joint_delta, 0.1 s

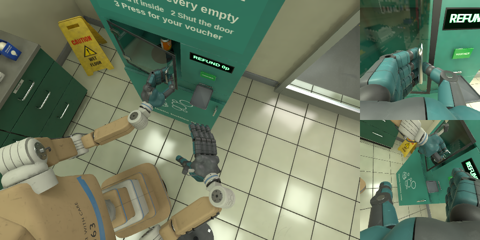R joints 35 -6 84 58 -97 -17, 532 117 1160, -7 87 -49, 69 40 61, 156, tips 0 -96 181, 43 93 184, 14 93 184, -14 93 184, -43 93 184. L joints -3 14 108 128 46 -27, 566 481 1121, 78 62 -11, 62 -78 -1, 0, tips 0 13 178, 43 -8 182, 14 -8 182, -14 -8 182, -43 -8 182. Torso joints 702. Camera 455 3 2077, 9 25 -97, 92 -39 -2

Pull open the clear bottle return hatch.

R499499502498500500500 L431474574511476467500t500486494i500505498m500504498r500505498l500505498
